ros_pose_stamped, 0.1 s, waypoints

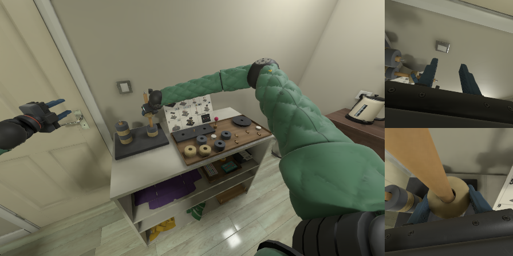R 966 -53 1066, 70 26 -67, 35 -94 0, 68. L 840 297 1220, 90 -43 0, 0 0 100, 44. Base. Head -22 34. Camera 146 -30 1467, 76 -31 -57, -38 -93 1
right_pose: {position: {x: 0.9658, y: -0.0526, z: 1.0664}, orientation: {x: -0.899, y: -0.161, z: -0.400, w: 0.072}}
right_gripper: {position: 0.0679}
left_pose: {position: {x: 0.8401, y: 0.2968, z: 1.2199}, orientation: {x: 0.599, y: 0.377, z: 0.377, w: 0.598}}
left_gripper: {position: 0.0435}
base: {forward: 0.0000, left: 0.0000, turn_left: 0.000}
head: {pan: -0.388, tilt: 0.595}

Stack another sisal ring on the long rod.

right_pose: {position: {x: 0.9652, y: -0.0530, z: 1.0007}, orientation: {x: -0.900, y: -0.161, z: -0.400, w: 0.071}}
right_gripper: {position: 0.0582}
left_pose: {position: {x: 0.8400, y: 0.2971, z: 1.2202}, orientation: {x: 0.604, y: 0.373, z: 0.377, w: 0.595}}
base: {forward: -0.0001, left: -0.0001, turn_left: -0.001}
head: {pan: -0.386, tilt: 0.595}
